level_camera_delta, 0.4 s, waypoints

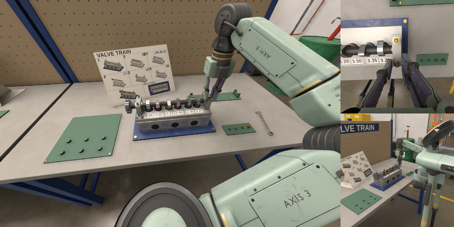R 168 283 396, 0 100 0, 100 0 8, 21. Base. Head -7 45. Camera 460, 0 70 71, 100 0 0

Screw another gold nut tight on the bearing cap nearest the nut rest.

R498500498500388500500 B500500500 E500500
